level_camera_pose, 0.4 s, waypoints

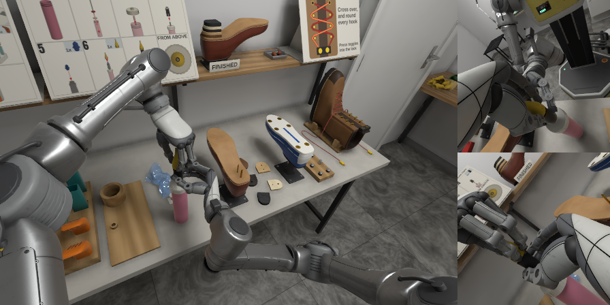R -102 494 451, -92 4 40, 40 0 92, 20, tips 15 30 134, 24 67 135, 6 66 135, -11 66 131. L -108 455 452, 0 100 0, -84 0 55, 18, tips 16 -33 134, 26 -67 135, 7 -68 136, -12 -47 60. Base. Camera 713, 5 67 74, 100 -7 0
R474624363408504540540500592020t500500500i500500500m500500500r500500500 L473614363500600500416500555018t500500500i500500500m500500500r500500500 B500500500

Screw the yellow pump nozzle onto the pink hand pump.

R475624363408504539539501592005t503529490i499487496m500488494r500497499 L473614363500600500416500555021t500501500i500499500m500498500
